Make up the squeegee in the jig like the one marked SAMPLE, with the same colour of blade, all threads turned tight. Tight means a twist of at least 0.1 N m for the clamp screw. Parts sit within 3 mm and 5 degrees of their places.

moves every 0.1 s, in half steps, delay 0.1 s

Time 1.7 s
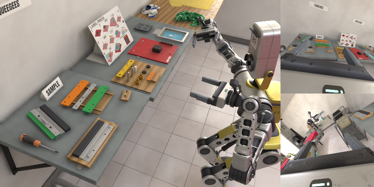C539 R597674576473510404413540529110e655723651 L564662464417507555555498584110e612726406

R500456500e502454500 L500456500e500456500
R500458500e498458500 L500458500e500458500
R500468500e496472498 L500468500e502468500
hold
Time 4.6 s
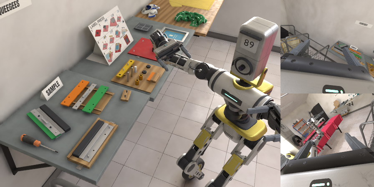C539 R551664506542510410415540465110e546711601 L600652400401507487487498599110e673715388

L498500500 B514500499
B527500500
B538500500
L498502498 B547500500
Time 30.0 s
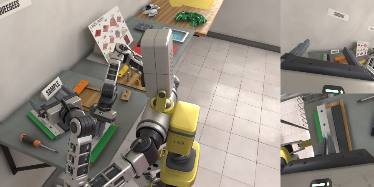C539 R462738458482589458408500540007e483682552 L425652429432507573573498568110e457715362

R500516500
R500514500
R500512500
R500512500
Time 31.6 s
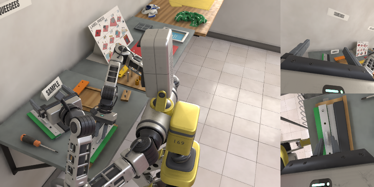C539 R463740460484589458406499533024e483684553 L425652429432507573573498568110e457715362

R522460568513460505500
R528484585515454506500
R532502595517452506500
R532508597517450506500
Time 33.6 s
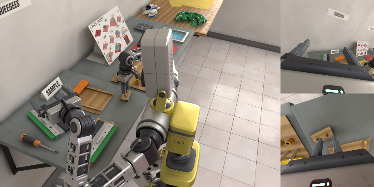C539 R490739545500600500460500408030e544697591 L425652429432507573573498568110e457715362

R500500500
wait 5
R500516500500500500495
R502530500500500500494
R502530502
R500524500
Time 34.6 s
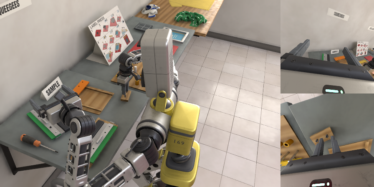C539 R490743545500600500460500408024e544698591 L425652429432507573573498568110e457715362

R500522500
R500518500
R500510500
hold
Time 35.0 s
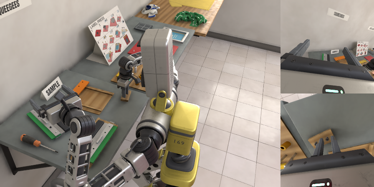C539 R490747545500600500460500408024e545700591 L425652429432507573573498568110e457715362

hold
R500500500500500500476
hold
hold
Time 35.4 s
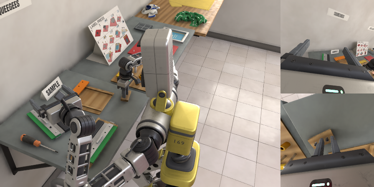C539 R490748545500600500460500408010e545700591 L425652429432507573573498568110e457715362

hold
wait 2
R500482498500498500500
R497466492500496500500
R490460471500484500500e466478498
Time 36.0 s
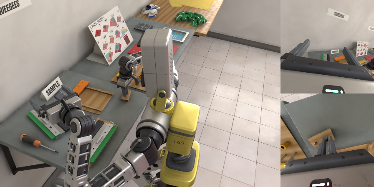C539 R490745545500600500461500408010e545700591 L425652429432507573573498568110e457715362

R484460448500472500500e439468493
R475464426500464500500
R471474409500458500500
R468482401500456500500
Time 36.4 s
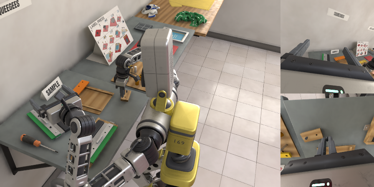C539 R485737532500600500483500402010e532694589 L425652429432507573573498568110e457715362

R468488399498456500500
R467492397498456500500e394478440
R465494397498456500500e401476429
R466496399498456500500e410482422
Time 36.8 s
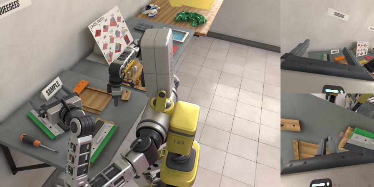C539 R478734509500600500517500401010e506688578 L425652429432507573573498568110e457715362

R468498399498456500500
R467500397498456502500
R465502397500456502500
R466504399500454500500
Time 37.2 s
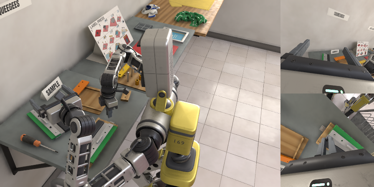C539 R471734486500600500549500413010e487685559 L425652429432507573573498568110e457715362

R466506399498454500500
R466506399498454502500e464502404
R466506401498454502500e472500403
R469506407498458500500
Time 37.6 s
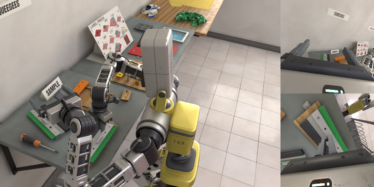C539 R463735463500600500577500436010e476686537 L425652429432507573573498568110e457715362

R470506419498464500500
R477504440498472502500
R485502459498482502500
R490500481500490502500
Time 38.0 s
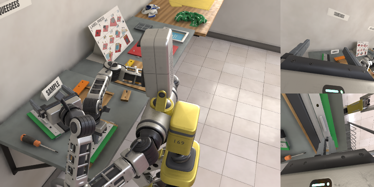C539 R458736447501600500590499457010e472687519 L425652429432507573573498568110e457715362

hold
hold
hold
R500500500
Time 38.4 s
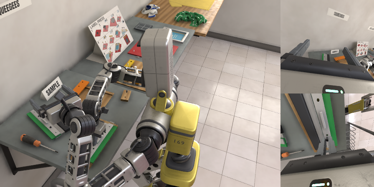C539 R457736446500600500592500460010e472687516 L425652429432507573573498568110e457715362

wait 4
R500508500
R500516500
R500518500
R500518500
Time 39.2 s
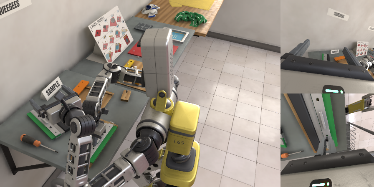C539 R457738446500600500592500460010e472688516 L425652429432507573573498568110e457715362

R500514500
R500512500
R500512500
R500512500
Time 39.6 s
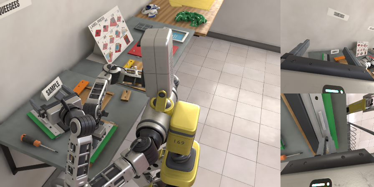C539 R457741446500600500592500460010e472690516 L425652429432507573573498568110e457715362

R500514500
R498514500
R498508500
R500502500
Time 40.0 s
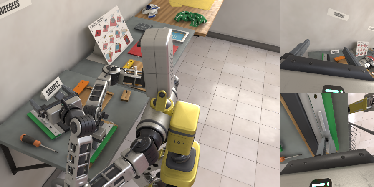C539 R457744446500600500591500460010e472691516 L425652429432507573573498568110e457715362

hold
hold
R500500500500546500500
R500500500500594500500
R500500500500608500500
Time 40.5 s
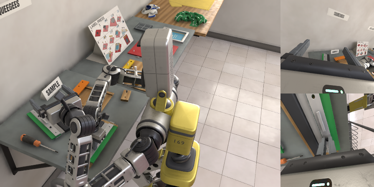C539 R457744446500600500585500447010e472691516 L425652429432507573573498568110e457715362

R500500500500608500500
R500500500500608500500
R500500500500608500500
R500500500500608500500
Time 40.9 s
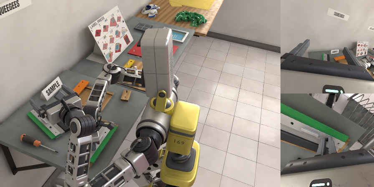C539 R457744446500600500518500402010e472689516 L425652429432507573573498568110e457715362

R500500500500610500500e504482500
R500500500500610500500
R500500500500608500500
R500500500500608500500
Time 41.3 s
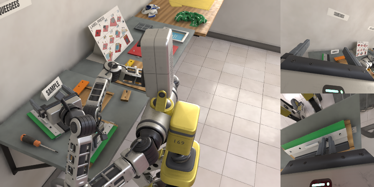C539 R457744446500600500439500421010e473686516 L425652429432507573573498568110e457715362

R500500500500610500500
R500500500500610500500
R500500500500608500500e507476495
R500500500500608500500
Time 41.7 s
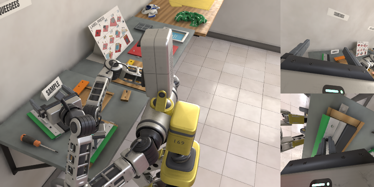C539 R457744446500600500400500493010e474682516 L425652429432507573573498568110e457715362

R500500500500608500500
R500500500500608500500
R500500500500610500500
R500500500500610500500
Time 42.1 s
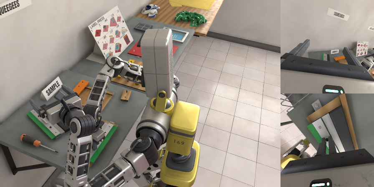C539 R457744446500600500428500569010e475677515 L425652429432507573573498568110e457715362

R500500500500608500500
R500500500500608500500
R500500500500608500500e514470486
R500500500500608498500
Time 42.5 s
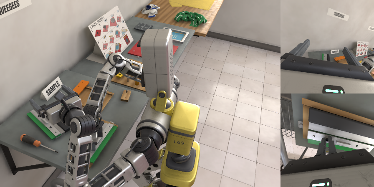C539 R457745446500600500503500600010e477672513 L425652429432507573573498568110e457715362

R500500500500610498500
R500500500500610500500
R500500500502608500500
R500500500502608500500
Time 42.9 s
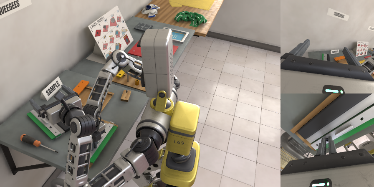C539 R457745446500600499577500564010e481666510 L425652429432507573573498568110e457715362

R500500500500602500510
R500502500500562500508
R500504500500520500500
hold
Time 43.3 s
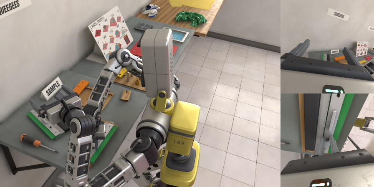C539 R457745446500600500600500502018e485661506 L425652429432507573573498568110e457715362

R500500500500500500500
hold
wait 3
R500500500500454500500
R500500500500408500500
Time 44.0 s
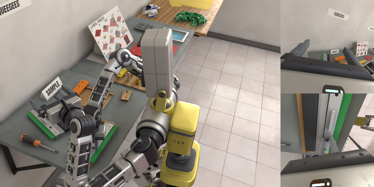C539 R457745446500600500600500500018e485661506 L425652429432507573573498568110e457715362

R500502502500392500500
R500500500500392500500
R500500500500392500500
R500500500500392500500
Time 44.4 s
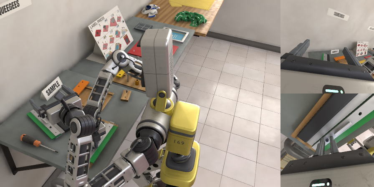C539 R457745446500600500572500569018e480667510 L425652429432507573573498568110e457715362

R500500500500392500500
R500500500500392500500
R500500500498392500500
R500500500498392502500
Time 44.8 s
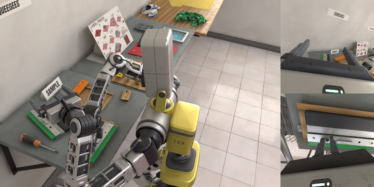C539 R457745446501600500497500600018e477673513 L425652429432507573573498568110e457715362

R500502500500392502500
R500502500500392500500
R500500500500392500500
R500498500500392500500e496512502
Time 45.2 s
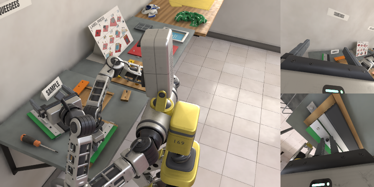C539 R457745446500600500424500565018e475679515 L425652429432507573573498568110e457715362

R500500500500392500500
R500500500500392500500
R500500500500392500500
R500500500500392500500
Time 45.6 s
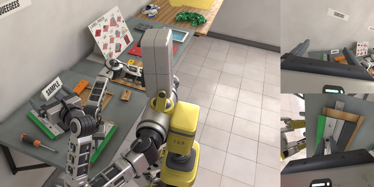C539 R457745446500600500401500488018e474682516 L425652429432507573573498568110e457715362

R500502500500392500500
R500500500500392500500
R500500500500392500500
R498500500500392500500
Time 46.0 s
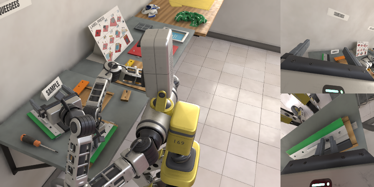C539 R457745446500600500442500418018e473686516 L425652429432507573573498568110e457715362

R500500500498390500500
R500500500500390500500
R500500500500392500500
R502500498500392500500
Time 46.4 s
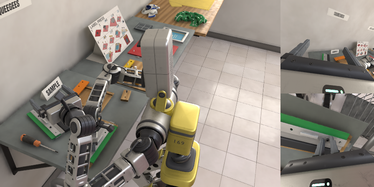C539 R457745446500600500522500403018e472690517 L425652429432507573573498568110e457715362

R500500500500392502500
R500502500500400500500
R500500500500438500500
hold
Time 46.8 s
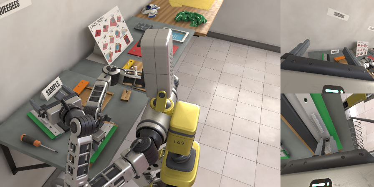C539 R457745446500600500586500449018e472692516 L425652429432507573573498568110e457715362

R500500500
R500500500500500500482
hold
R500500500
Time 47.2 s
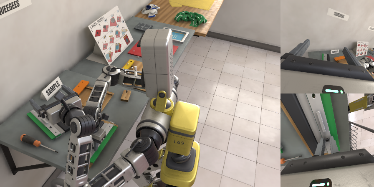C539 R457745446500600500590500457013e471693516 L425652429432507573573498568110e457715362

hold
R500500500500508500500
R500500500500546500500
R500500500500588500500
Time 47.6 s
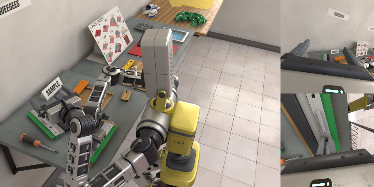C539 R457745446500600500589500455010e471692516 L425652429432507573573498568110e457715362

R500500500500604500500e502484500
R500500500500608500500
R500500500500608500500
R500500500500608500500
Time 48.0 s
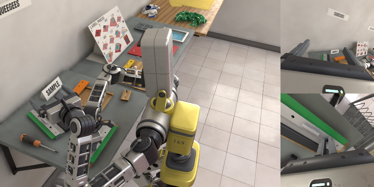C539 R457745446500600500535500406010e472690516 L425652429432507573573498568110e457715362

R500500500500608500500
R500500500500608500500
R500500500500608500500
R500500500500608498500e506478499
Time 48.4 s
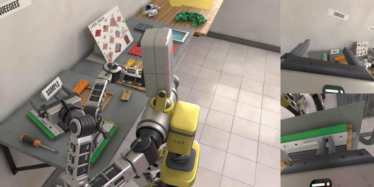C539 R457745446500600500455500411010e472687516 L425652429432507573573498568110e457715362

R500500500500608500500
R500500500500610500500
R500500500500610500500
R500500500500608500500
